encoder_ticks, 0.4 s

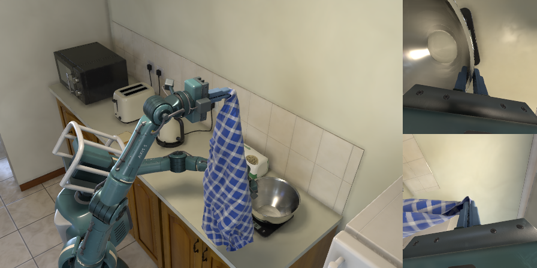R joints 161 7 -118 27 143 -57 -89, 483 -72 844, 87 49 -4, 3 2 100, 2. L joints 84 20 -71 51 66 -91 -53, 655 209 117, 19 7 -98, -97 -16 -19, 15. Torso joints 433. Camera 351 -957 1321, 6 82 -57, 100 -6 2
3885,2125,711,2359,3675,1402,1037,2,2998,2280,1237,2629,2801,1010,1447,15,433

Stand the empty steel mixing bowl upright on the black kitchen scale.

3885,2124,711,2358,3675,1401,1037,0,2999,2275,1237,2620,2800,1010,1442,45,433
